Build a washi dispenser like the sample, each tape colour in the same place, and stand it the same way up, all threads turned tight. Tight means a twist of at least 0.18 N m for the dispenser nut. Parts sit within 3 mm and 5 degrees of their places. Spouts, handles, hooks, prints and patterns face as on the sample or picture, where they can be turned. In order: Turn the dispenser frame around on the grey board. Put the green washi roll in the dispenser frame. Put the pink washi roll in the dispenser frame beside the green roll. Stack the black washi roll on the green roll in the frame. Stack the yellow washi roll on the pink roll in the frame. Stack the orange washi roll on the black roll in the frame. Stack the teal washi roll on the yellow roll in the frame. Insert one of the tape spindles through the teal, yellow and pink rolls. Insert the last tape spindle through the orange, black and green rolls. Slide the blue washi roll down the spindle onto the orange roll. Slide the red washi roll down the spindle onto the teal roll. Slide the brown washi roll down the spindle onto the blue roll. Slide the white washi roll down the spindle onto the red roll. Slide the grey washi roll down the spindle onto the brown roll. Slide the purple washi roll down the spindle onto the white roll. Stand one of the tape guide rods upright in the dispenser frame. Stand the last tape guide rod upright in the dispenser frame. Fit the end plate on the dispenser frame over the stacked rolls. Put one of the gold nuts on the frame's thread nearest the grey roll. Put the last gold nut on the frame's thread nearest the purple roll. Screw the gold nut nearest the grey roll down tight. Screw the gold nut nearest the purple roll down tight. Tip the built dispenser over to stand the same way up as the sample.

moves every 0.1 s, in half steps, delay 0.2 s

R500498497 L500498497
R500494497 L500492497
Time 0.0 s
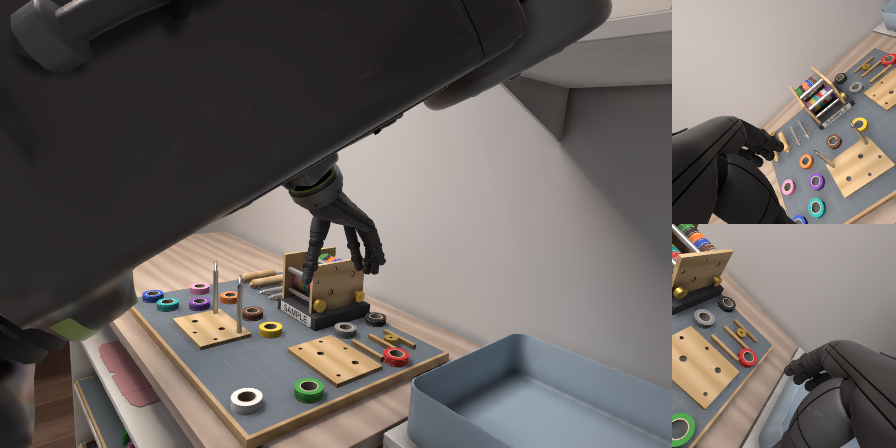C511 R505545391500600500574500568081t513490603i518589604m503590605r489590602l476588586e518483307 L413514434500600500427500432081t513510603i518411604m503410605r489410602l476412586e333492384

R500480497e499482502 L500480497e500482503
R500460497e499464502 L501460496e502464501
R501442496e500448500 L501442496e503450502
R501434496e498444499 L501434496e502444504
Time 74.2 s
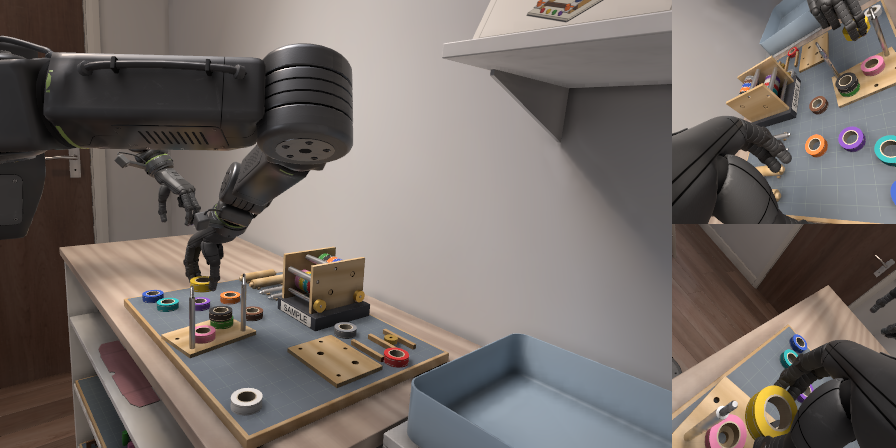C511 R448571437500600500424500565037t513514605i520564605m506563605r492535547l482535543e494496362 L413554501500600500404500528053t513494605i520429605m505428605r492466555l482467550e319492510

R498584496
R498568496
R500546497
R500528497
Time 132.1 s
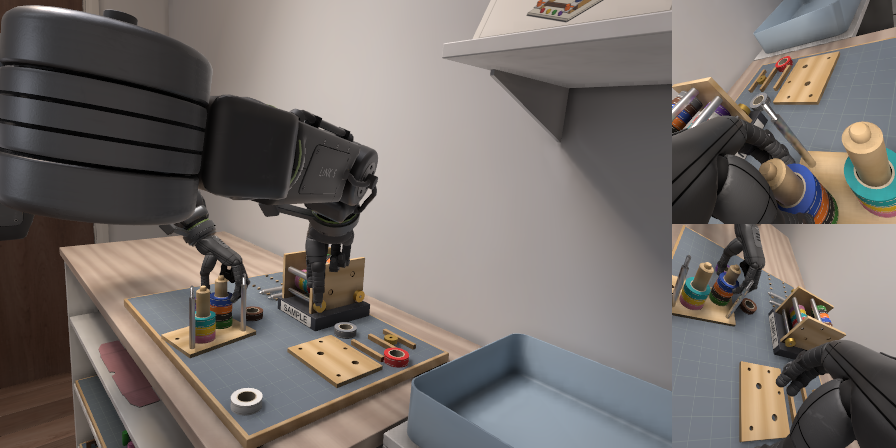C511 R499554397500600500493500600053t512506605i520572605m506572605r492534555l482533550e472502307 L452580453499598483400500501038t513487604i520437605m506436605r492465547l482465543e368528506

hold
Lt500494499i499503499m500503499
Lt500501500i499500500m500501500
Li500499500m500499500
Lt500501500i500498500m500498500
Lt500501500i501497500m500497500
Lt500502500i500497500m500497500
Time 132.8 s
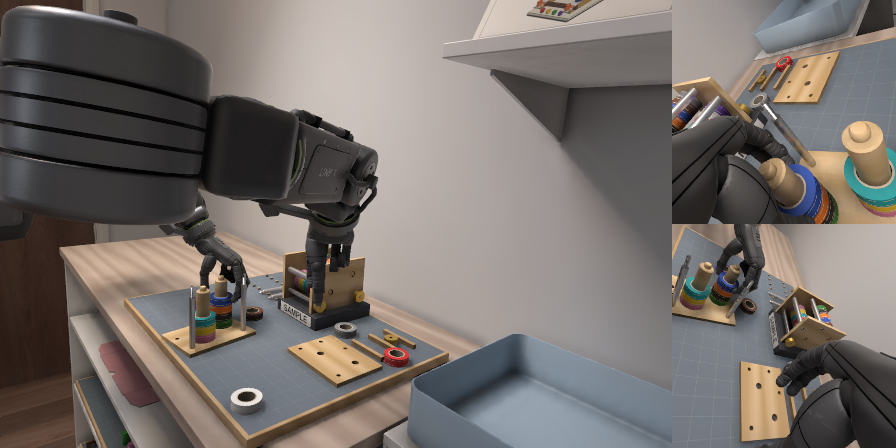C511 R499554397500600500493500600053t512506605i520572605m506572605r492534555l482533550e472502307 L452580453499598483400500501042t513489604i520435605m506435605r492465547l482465543e368528506

Lt500505500i500494500m500494500r500500502l500500502
Lt500504500r500501503l500501503
Li500496500r500501506l500501505
hold
R500498503500504500500 L497490500
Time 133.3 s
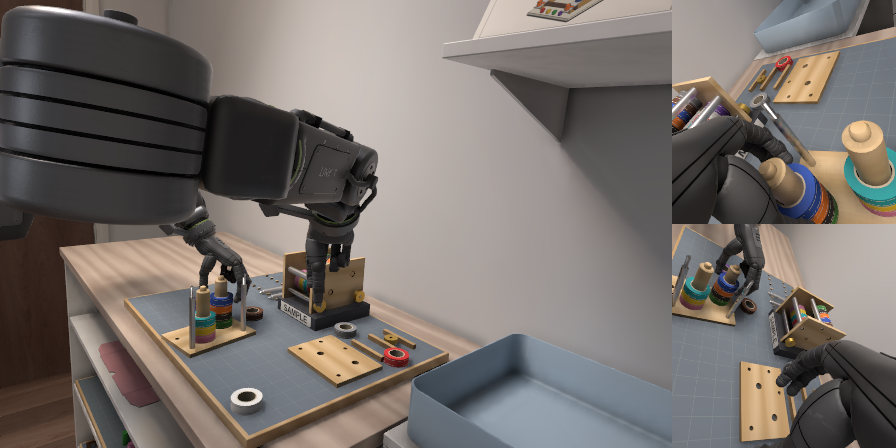C511 R499554397500600500493500600053t512506605i520572605m506572605r492534555l482533550e472502307 L452581453499598483400500501051t512493604i520429605m506429605r492466549l482466545e368528506

R509498509502508501500 L496476505r500500502l500500501
R522498521500518503500 L491456519501502498500r500500502l500500501
R539498535502530504500 L482438541504506498500
R551498549503540507500 L473424567506508499500
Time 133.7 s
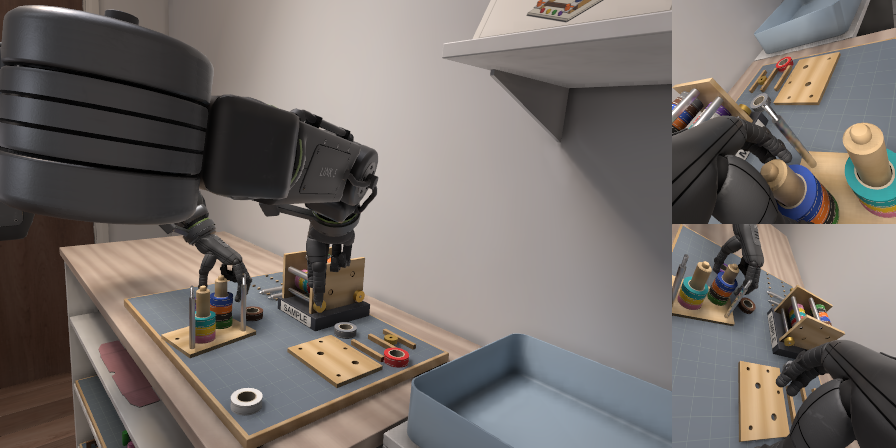C511 R499554398500600500495500600053t512506605i520572605m506572605r492534555l482533550e473501308 L452579453500599483400500501053t512493604i520428605m506428605r492466554l482466548e368526507

R560498556504548508500e538476553 L465416589508510499500r500500501l501501501
R564502559504552508500e539472558 L459414601508512499500
R565510560504554508500 L448420608508514499500
R565530560505554506500 L436430609508516499500
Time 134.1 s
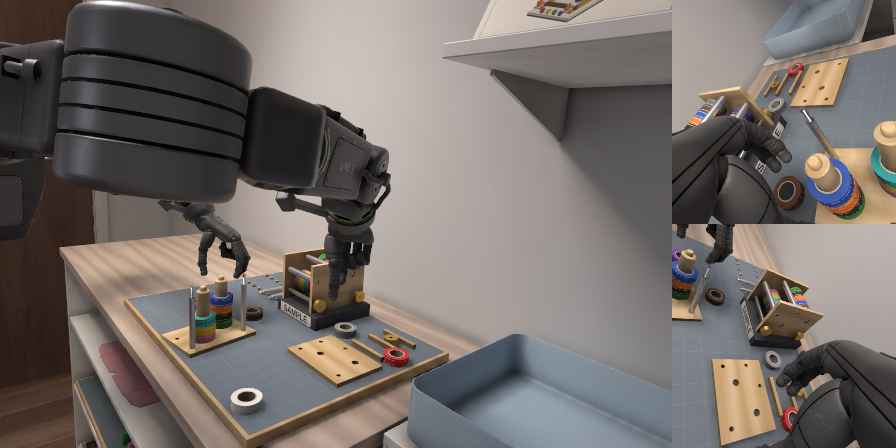C511 R508554405495600502517499599053t512506605i520572605m506572605r492534555l482533550e479498315 L448567464500599486400500506053t512494604i520428605m506428605r492466555l482467549e359516512

R568556559505554506500 L423442610510516500500
R567582561505554506500 L411458606511518498500e387458502
R567602561504554508500e546522597 L398474599511518498500
R565612560507552507500e542532602 L391488589511518498500
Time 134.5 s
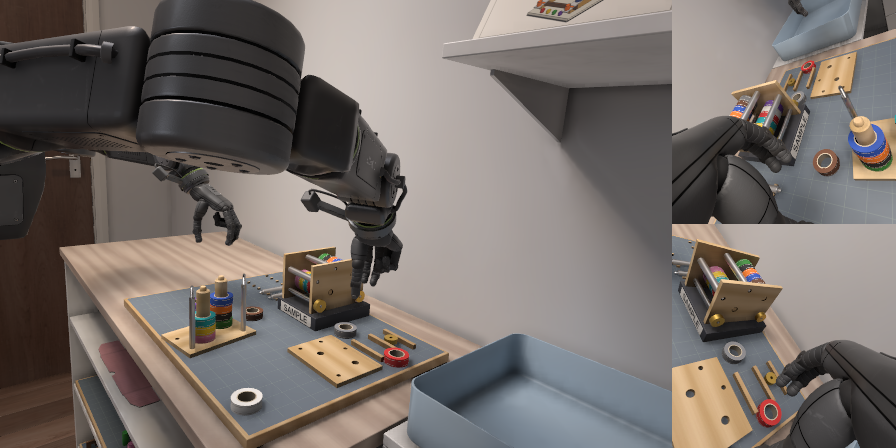C511 R519560414492600506545499589053t512506605i520572605m506572605r492534555l482533550e486495327 L438556482500600491401501514053t512494604i520428605m506428605r492466556l482467550e343508515

R564616559505552506500 L385496580510516500500
R555604550505546506500 L397498564510514500500
R543580539504536505500 L419500547507510500500
R528554526503524502500 L446500530504508501500
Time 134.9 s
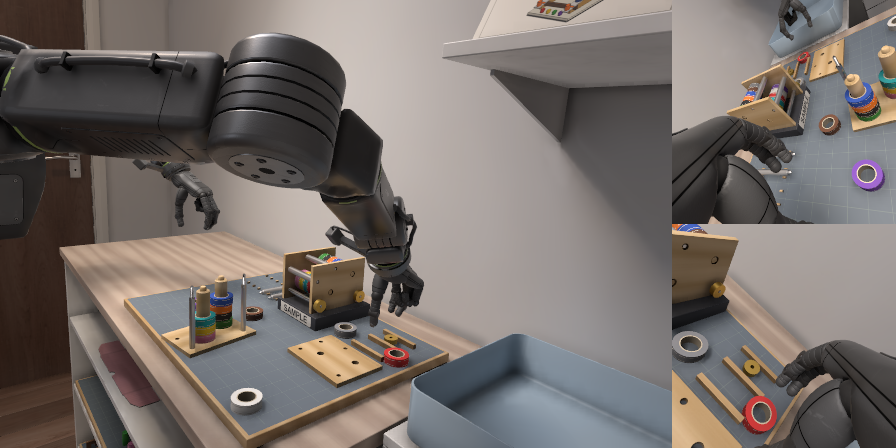C511 R529577424489599510568500573053t512506605i520572605m506572605r492534555l482533550e492501343 L422554496501600497403501523053t512494604i520428605m506428605r492466556l482467550e323504512

L469500515
L486500505502502501500
L494500501
hold
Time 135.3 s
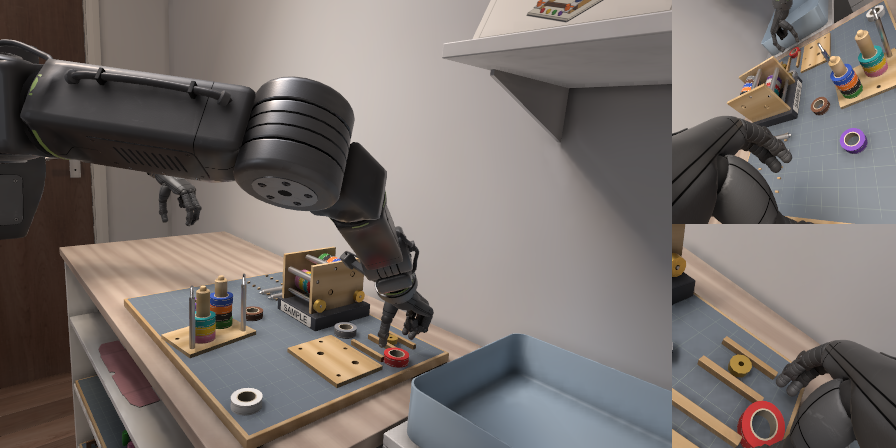C511 R534586428489598513577500564053t512506605i520572605m506572605r492534555l482533550e493505349 L413554501501600500404501527053t512494604i520428605m506428605r492466556l482467550e317504509

hold
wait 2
R500498497
hold
hold
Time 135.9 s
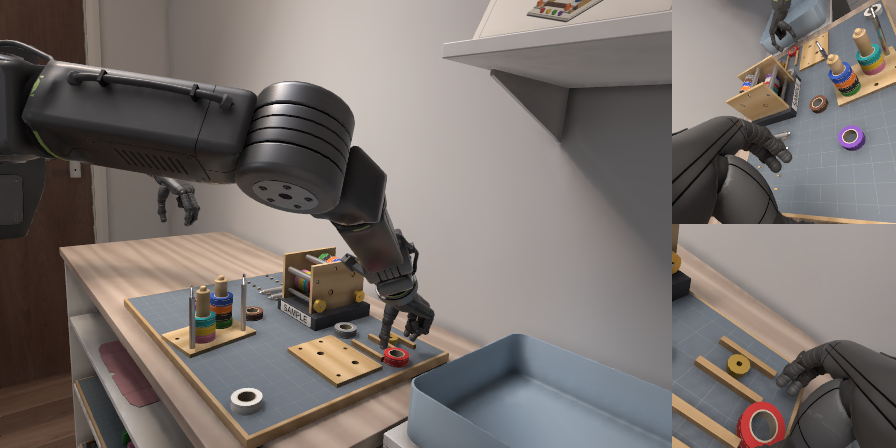C511 R534586429489598513577500563053t512506605i520572605m506572605r492534555l482533550e493505349 L413554502500600500404500527053t512494604i520428605m506428605r492466556l482467550e317504509

hold
hold
R497508498
R497518498
R497532498500502500500
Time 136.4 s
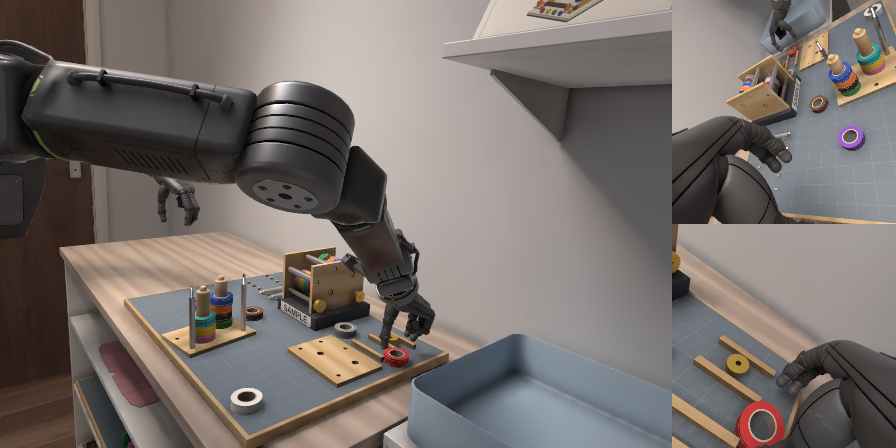C511 R534586428489598513577500563053t512506605i520572605m506572605r492534555l482533550e493505349 L413554502500600500404500527053t512494604i520428605m506428605r492466556l482467550e317504509

R497540498
R497538498
R498528499
hold
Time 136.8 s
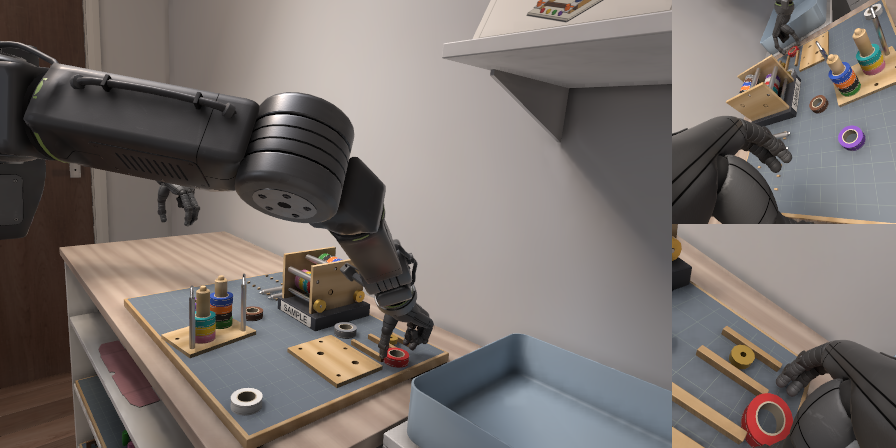C511 R534592428489598513578500563053t512506605i520572605m506572605r492534555l482533550e493508351 L413554502500600500404500527053t512494604i520428605m506428605r492466556l482467550e317504509

hold
hold
hold
Rt500503500i500497500m500497500
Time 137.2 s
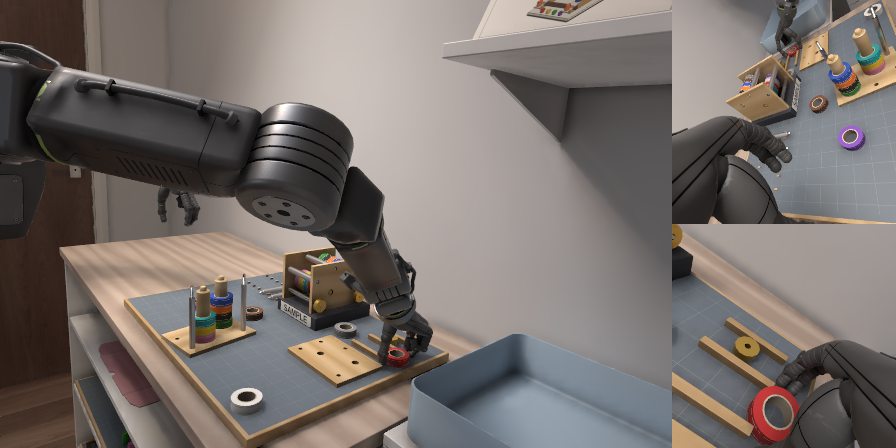C511 R534594428489598514578500563053t512506605i520572605m506572605r492534555l482533550e493509351 L413554502500600500404500527053t512494604i520428605m506428605r492466556l482467550e317504509

Rt500505500i500495500m500495500
Ri500495500
Rt500505500i500495500m500495500
Rt500504500i500501500m500495500
Rt500504500i500501500m500495500
Rt500504500m500495500
